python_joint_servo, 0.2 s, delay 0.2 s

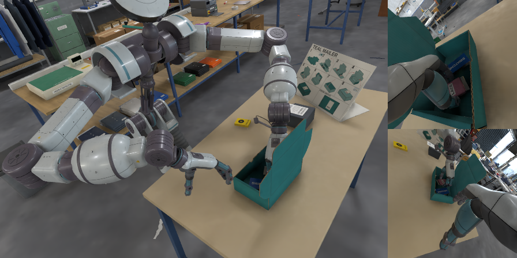R joints 72 72 -51 120 86 -58 -21, 610 -283 993, 8 -5 -100, 50 87 0, 119, tips 21 -14 152, 30 130 153, 6 130 155. L joints 101 42 -103 102 73 -34 -4, 695 39 825, 8 3 -100, -39 92 0, 49, tips 21 -20 153, 30 -89 154, 6 -89 155. Torso joints 476. Base. Camera 1049 -662 1673, -61 52 -60, 73 67 -17
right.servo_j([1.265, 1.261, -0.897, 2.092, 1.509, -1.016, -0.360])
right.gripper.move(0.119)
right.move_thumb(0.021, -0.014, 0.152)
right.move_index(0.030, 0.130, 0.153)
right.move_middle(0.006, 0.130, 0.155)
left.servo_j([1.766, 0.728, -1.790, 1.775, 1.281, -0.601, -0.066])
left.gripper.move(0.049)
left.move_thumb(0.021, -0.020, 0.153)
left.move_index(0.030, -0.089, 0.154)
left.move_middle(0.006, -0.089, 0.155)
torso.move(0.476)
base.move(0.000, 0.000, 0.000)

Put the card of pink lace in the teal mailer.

left.servo_j([1.765, 0.728, -1.790, 1.774, 1.279, -0.599, -0.065])
left.gripper.move(0.051)
left.move_thumb(0.021, -0.019, 0.153)
left.move_index(0.030, -0.090, 0.154)
left.move_middle(0.006, -0.090, 0.155)
